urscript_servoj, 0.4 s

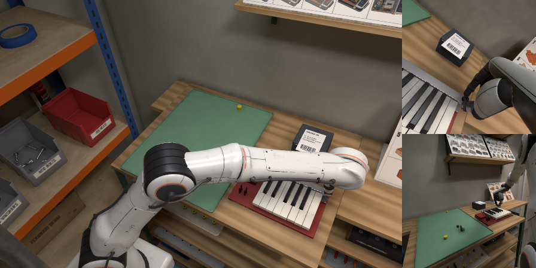R joints 53 32 77 19 59 -83, 565 -487 949, -2 -1 -100, 100 -7 -2, 2, tips 18 49 177, 24 82 179, 9 63 99, -14 58 88, -31 58 79. Torso joints 443. Base. Camera -86 -450 1801, 58 38 -71, 47 -88 -9
servoj([0.9247, 0.5578, 1.3509, 0.3337, 1.0254, -1.4459])
rq_move(251)
set_thumb([0.018, 0.049, 0.177])
set_index([0.024, 0.082, 0.179])
set_middle([0.009, 0.063, 0.099])
set_ring([-0.014, 0.058, 0.088])
set_little([-0.031, 0.058, 0.079])
set_torso([0.443])
set_base([0.000, 0.000, 0.0000])

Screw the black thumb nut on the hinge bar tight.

servoj([0.9251, 0.5569, 1.3512, 0.3329, 1.0259, -1.4455])
rq_move(240)
set_thumb([0.023, 0.044, 0.176])
set_index([0.022, 0.086, 0.179])
set_little([-0.030, 0.058, 0.079])
set_base([0.000, 0.000, -0.0001])
